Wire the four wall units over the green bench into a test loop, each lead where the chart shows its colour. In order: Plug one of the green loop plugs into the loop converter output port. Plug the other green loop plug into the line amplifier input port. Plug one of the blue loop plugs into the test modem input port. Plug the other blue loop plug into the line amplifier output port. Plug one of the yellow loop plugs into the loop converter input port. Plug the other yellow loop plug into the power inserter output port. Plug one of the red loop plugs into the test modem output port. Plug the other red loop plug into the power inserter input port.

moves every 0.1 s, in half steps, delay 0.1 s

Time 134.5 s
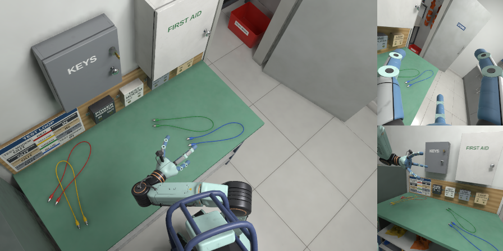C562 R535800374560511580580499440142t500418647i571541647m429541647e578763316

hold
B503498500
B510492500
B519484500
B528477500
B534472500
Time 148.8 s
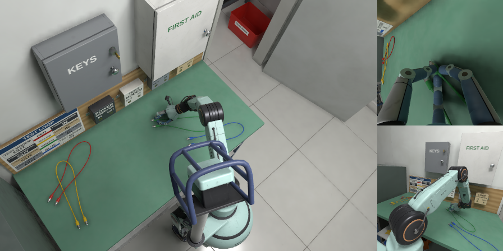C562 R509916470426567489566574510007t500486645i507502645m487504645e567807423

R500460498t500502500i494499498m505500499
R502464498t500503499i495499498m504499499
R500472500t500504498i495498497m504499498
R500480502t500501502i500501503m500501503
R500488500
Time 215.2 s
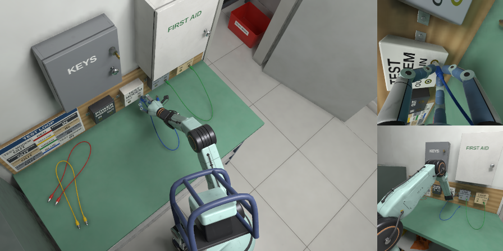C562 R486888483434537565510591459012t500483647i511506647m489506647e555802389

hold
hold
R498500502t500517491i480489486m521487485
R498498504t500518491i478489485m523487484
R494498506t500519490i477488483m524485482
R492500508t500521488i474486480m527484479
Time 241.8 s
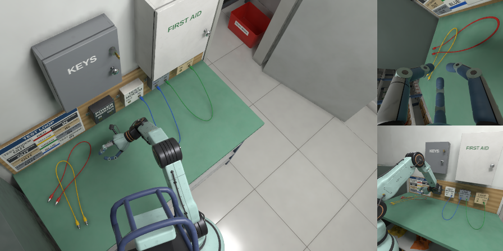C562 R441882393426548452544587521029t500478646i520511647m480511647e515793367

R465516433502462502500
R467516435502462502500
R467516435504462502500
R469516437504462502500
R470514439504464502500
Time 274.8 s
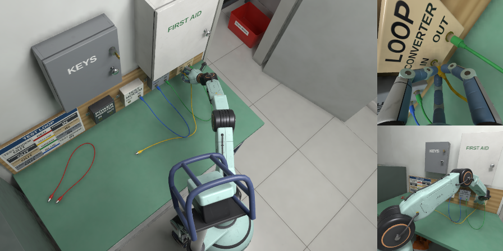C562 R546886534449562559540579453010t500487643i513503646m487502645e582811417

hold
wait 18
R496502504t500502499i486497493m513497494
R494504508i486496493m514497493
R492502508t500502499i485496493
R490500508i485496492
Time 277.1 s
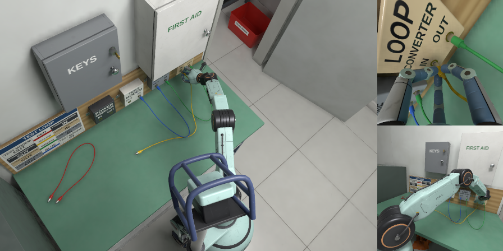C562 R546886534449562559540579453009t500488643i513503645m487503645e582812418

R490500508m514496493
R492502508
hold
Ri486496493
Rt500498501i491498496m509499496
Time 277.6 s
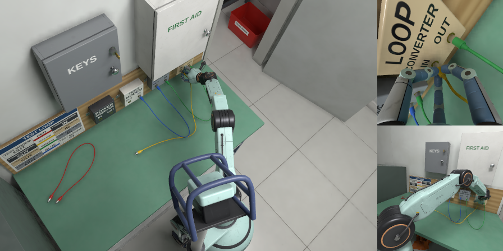C562 R545886535449562559540579453009t500489642i512503645m487503645e582812418

Rt500492503i501504500m500504500
Rt500489504i507508501m493508501
Rt500490504i508508502m492509502
Rt500494502i508507502m492508502
Ri504503501m496503501
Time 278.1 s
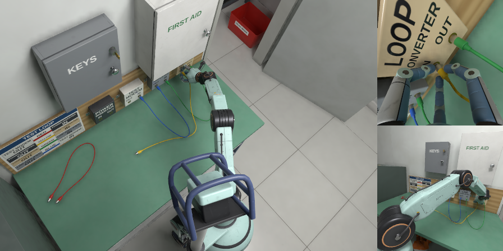C562 R544886535449562559540579453027t500478647i518511646m481510646e581813419

Ri501500500m499500500
R500500500502500502500
R502504496512500510500
R506510492523500519500
R510512492527500523500
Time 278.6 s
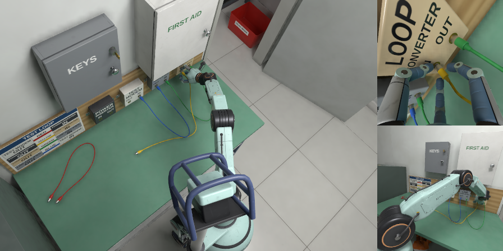C562 R544886535445555563536583458032t500476647i521512647m479512647e582812418

R512510496527500523500
R508504498519500515500
hold
R500500500
hold
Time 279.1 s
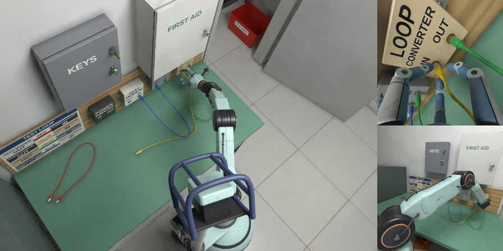C562 R546887534439538570525593472032t500476647i521512647m479512647e584814419

hold
hold
R498502498
R498504496t500506500i495497500m504498500
hold
Ri495497500m504498500
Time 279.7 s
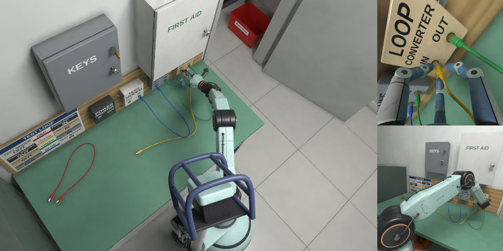C562 R546888533439538570525593472027t500479647i519511647m481511647e584814419

Rt500506500i495497500m504498500
Rt500505500i495497500m504498500
Rt500505500i495497500m504498500
Rt500500499i495497500m505498500
Ri499499499m505497500
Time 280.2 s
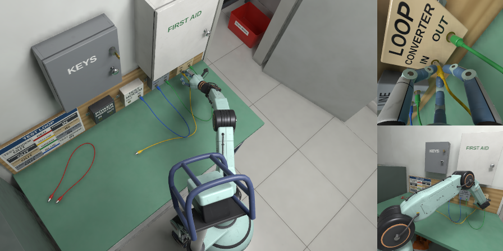C562 R546888533439538570525593472014t500485647i512507647m486508647e584814419

Rt500508497i491495495m508496496
Rt500515493i484491489m515492490
Rt500520490i477488485m520488485
Ri478488485
Rt500517491
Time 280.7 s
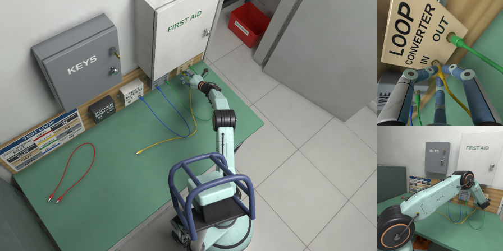C562 R545888533439537570525593472010t500487646i511506646m488507646e584814419

hold
hold
R500498502t500523486i472484477m527485478
R500494504t500525485i470483475m529484476
R496496504
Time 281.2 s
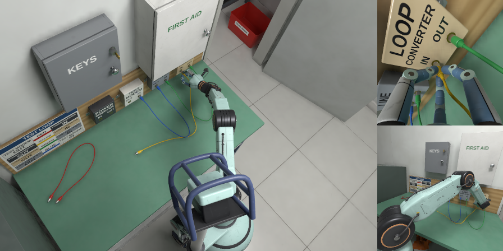C562 R546887534439537570525593472009t500488646i510506646m488507645e584814419

R492500506t500519490i475486482m523487484
R488502508t500518490i476486482m522487484
R486502513t500519488i473483479m525485481
R487500515t500522487i471481476m529483478
R487500515t500522486i470481474m530482476
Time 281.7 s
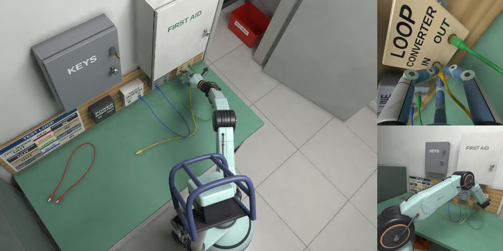C562 R545887535439538570525593471009t500489645i510507646m488508645e584815419

R486504513
R490506508
R488506506t500523485i470482475m529483477
R486504507
R488504506500500500500
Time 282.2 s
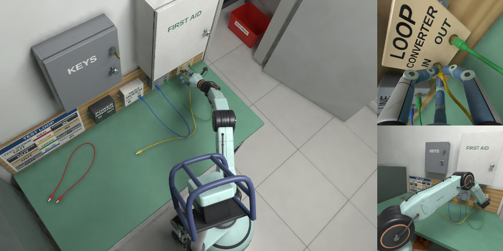C562 R544887535439538570525593472009t500490645i510507646m488507645e583815420

R490504508
R494502504
R498500500
R500500498
R502500496
hold
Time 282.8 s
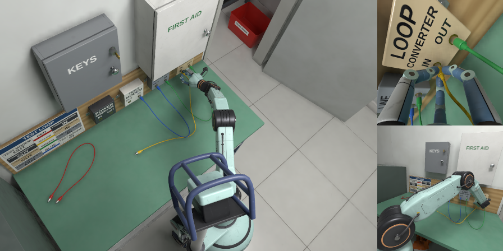C562 R545887535439537570525593472009t500489645i510507646m488507645e583814419

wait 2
R500500500t500518489i476486482m523487484
R500500502t500506497i491495495m509495496
R500498502t500499500i501500500m499500500
Rt500497500i503501500m498501500
R502492498t500495500i504502500m496502500
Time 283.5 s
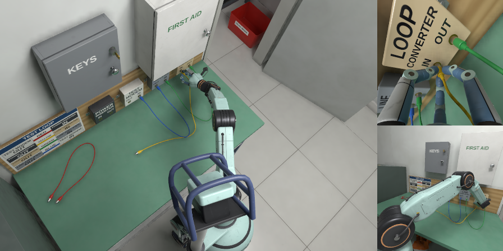C562 R545887535439538570525593472012t500488646i511508646m486508646e584814419

R508482492t500488500i510505500m491505500
R515472483500502500500t500490501i511505500m490506500
R521468475498504500500i507503500m495503500
R527466467496506498500m499501500
R533464463496506498500
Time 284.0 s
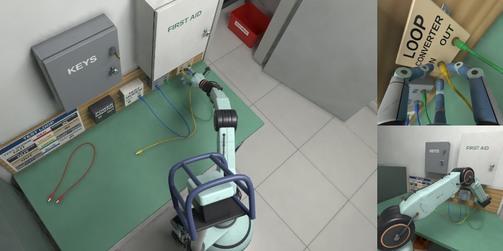C562 R548881531441538571524592470034t500476646i522513646m477513646e585805414

R532468461496504500500i499500500
R529474465496504500500
R523482475496504498500
R515488483
R508494490
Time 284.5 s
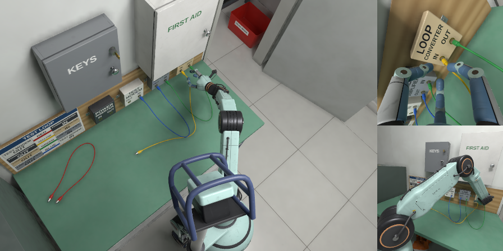C562 R556874522444541572523591466033t500476646i521513646m478513646e587795407

R504496496498500500500
hold
hold
hold
R500490494504496496500t500502499i497498499m502499499
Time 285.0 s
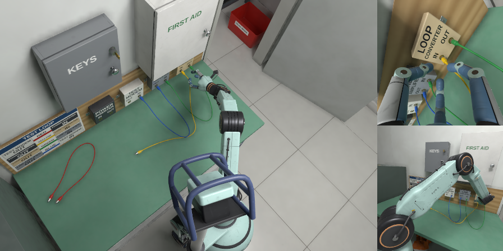C562 R557873521445542572523591466033t500476646i521513646m478513646e587795407

R498478488506490492500t500511496i487492494m512493495
R491470474508482488500t500504499i496497499m504498499
R482466459507476486500t500511495i486492493m514492493
R467468437505472486500t500495502i506504503m496502503
R455474418503470484500
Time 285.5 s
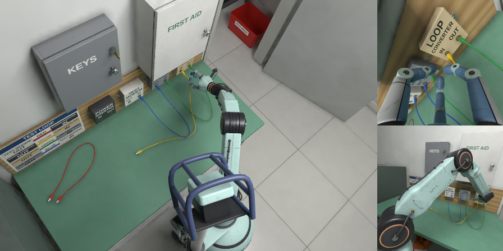C562 R554866514438543566537590475011t500485643i511506642m488507642e587788400

R448484410501470486500t500492504
R446492408500468488500
R444502406498468488500m498501501
R444508406496468488500i501500501
R442516406496468490500
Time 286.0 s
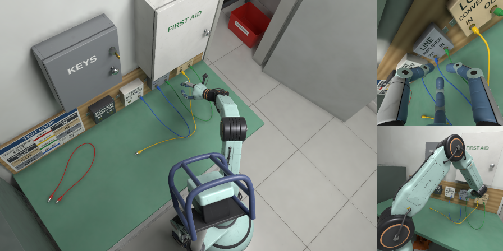C562 R540864488428551548553584489028t500477647i519511646m481511646e583778389

R442520408494468492500
R442524410492468492500
R444530412492466492500
R444534412494466492500
R445538414492466492500
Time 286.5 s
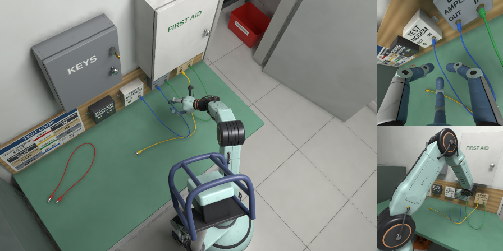C562 R523872461422559520561579503029t500477647i520511647m481511647e578776384

R445542418492464494500
R445548420492462494500
R447552422492462494500
R449556426490462492500
R453560434492462494500
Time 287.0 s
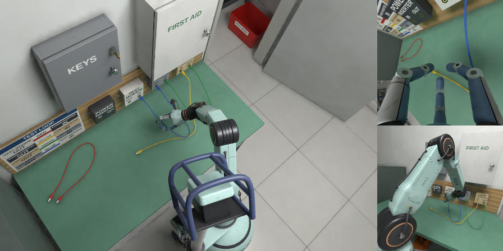C562 R510883440424564492562576517029t500477647i520511647m481511647e571780388

R456562440494462494500
R460562448494464494500
R466560457494466496500
R473554471496472498500
R479546481498478498500
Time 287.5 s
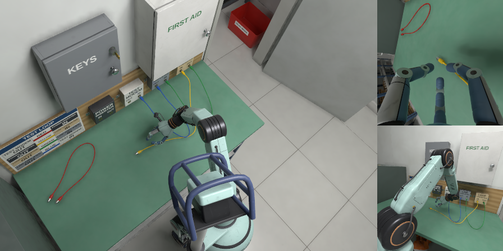C562 R500900425434566464557575533029t500477647i520511647m481511647e561792398

R490530490500486498500
R494518494500490498500
R496510496
R500506498500498500500
R500502500
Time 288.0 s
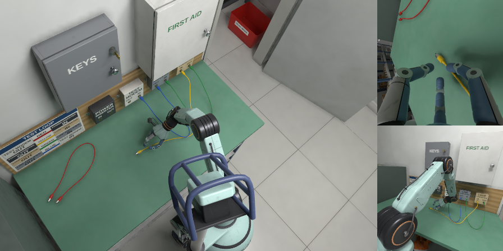C562 R497906422439567457555574539029t500477647i520511647m481511647e558796400

hold
hold
hold
R488504492
R473508483
R465512477500502500500
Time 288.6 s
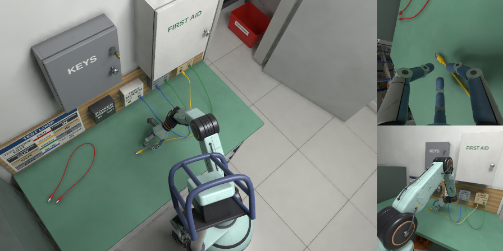C562 R495907421439567457555574539029t500477647i520511647m481511647e556797400

R465516477
R471522481
R477526485
R486528491
R494528496
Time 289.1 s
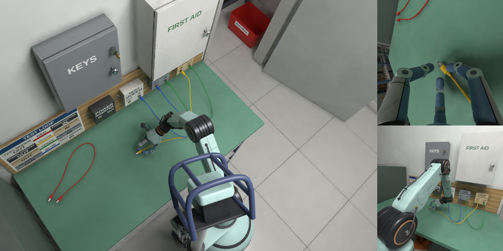C562 R487913416439567457555574538029t500477647i520511647m481511647e551800400

R498530500500502500500
R500530500
R500532500m500504501
R496534498t500506500i496505502m504505502
R494530496
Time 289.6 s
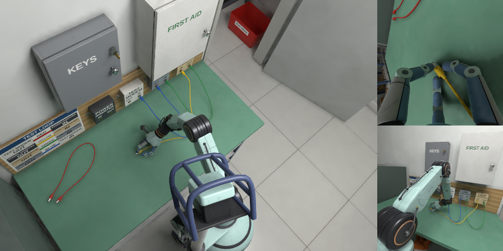C562 R488918417438567458555575538024t500477647i519500643m481499643e550804402

Rt500501500i496510504m504510504
R496524494i496510504m504510504
Ri495509504m505510504
Ri495510503m501513503
Rt500504499i498511503m502512503
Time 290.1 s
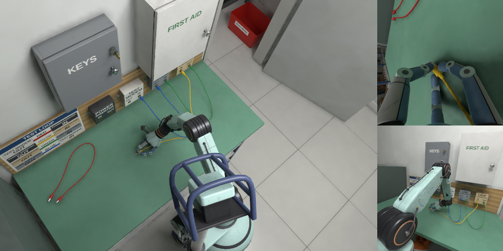C562 R488918417438566458554575538020t500476647i514495644m486495644e550804403

Rt500507497i494509500m506510500
R494520494t500508497i493509499m508509500
R494512494t500508497
R494500494
R496484496
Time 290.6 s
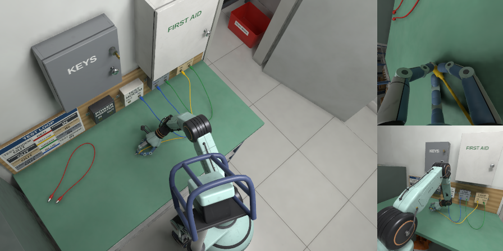C562 R488918416438566458554575537016t500479646i513497643m486497643e550804402

R496470498i492504499m507504499
R498464500t500503499i491500497m509500497
R500468500t500503499i490498496m510498496
R502476500t500503499i489498495m511498495
R500484500
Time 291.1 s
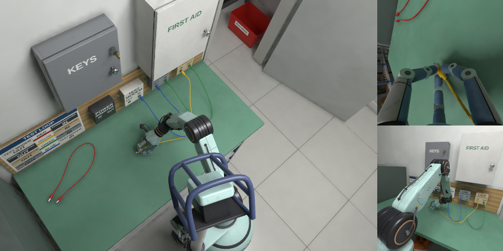C562 R487911416439567458555574538011t500486644i513504645m487503645e552798398

R500492500
hold
hold
hold
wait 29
R500490500502506496500
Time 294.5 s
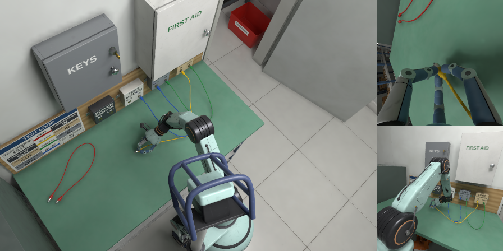C562 R487909416439567458555574538010t500487643i513503645m487503645e552798398

R498478500506512494500
R498468500508516492500
R496464500510520488500
R490460502514526487500
R486458507516530487500
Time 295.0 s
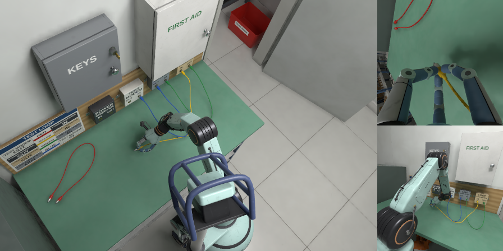C562 R486902417439574471566567534010t500487643i513503645m487503645e555787388

R482460511514532489500
R478464513514534491500
R475468515514534493500
R471470517514534495500
R469474521512536498500
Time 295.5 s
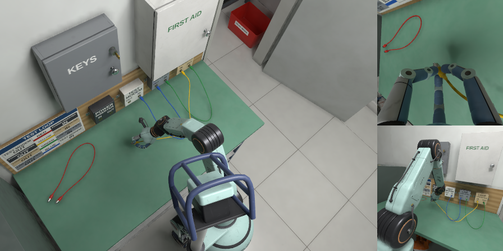C562 R481892421441581500579558519010t500487643i513503645m487503645e557778376

R469478523512536500500
R465482525512536502500
R465484525510536502500
R463488527510536504500
R463488529510536506500
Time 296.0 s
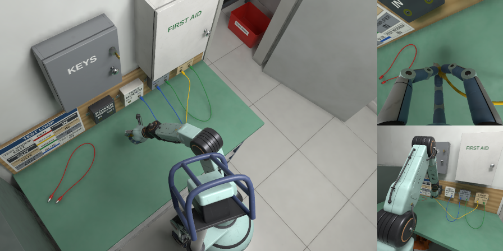C562 R472887429445579528582558498010t500487643i513503645m487503645e553777371

R463492531510536508500
R461494532510534510500
R459496532510534512500
R461498532510534512500
R463500533511532514500
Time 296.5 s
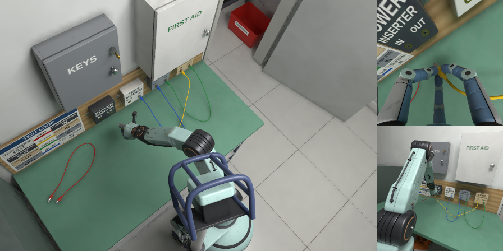C562 R462885438452571551572565478010t500487643i513503645m487503645e545782372

R467504531511530514500
R473504525508524512500
R479504519508518508500
R487504515506512506500
R492502510504508504500
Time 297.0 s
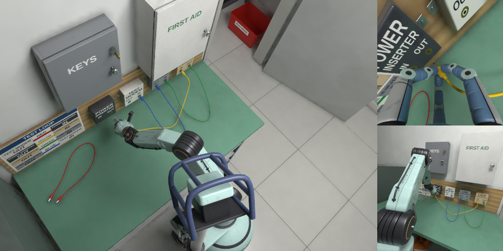C562 R455886445459562567559574468010t500487643i513503645m487503645e537789373

R496502504
R498500502500502502500
hold
R500500500
hold
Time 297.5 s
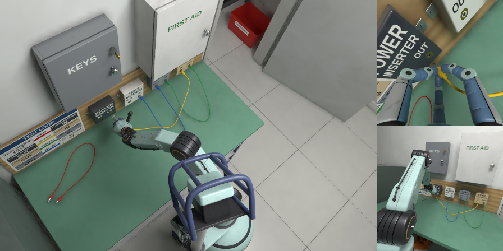C562 R454886446460560569557576467010t500487643i513503645m487503645e536790373

hold
hold
hold
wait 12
R494498508500502498500
R491496516t500501500i488497495m511498495
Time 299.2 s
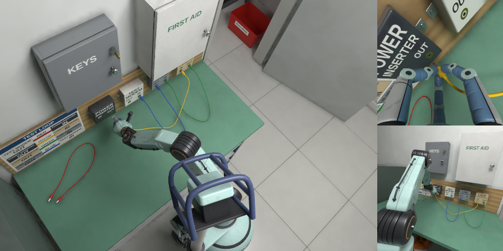C562 R453886447460561569557575467010t500487643i513503645m487503645e536790373

R489496518500502500500t500501499i488497494
R489496516498502500500
R491500514
R490500512m512497495
R492500508
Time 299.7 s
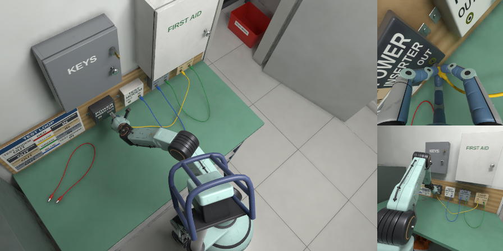C562 R451885451461561569557575465010t500488643i513502645m487503645e534793375

R494498506
R496500506
R496500504
hold
hold
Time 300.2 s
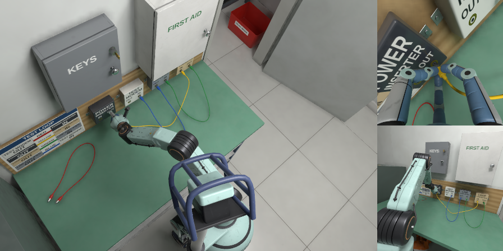C562 R450885452461561569557575465009t500488642i513502645m487503645e534793376

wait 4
R494502506t500502499i486497493m513497493
R492502508m514496493
R492500508
R492500508
Rt500501500i486496493
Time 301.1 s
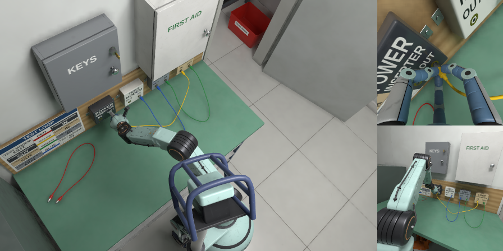C562 R449885453461562569557575465008t500489642i512503645m487504645e533794376

R492502506
hold
Ri489497495m511497495
Ri496499499m504499499
Rt500498500i501500500m499500500
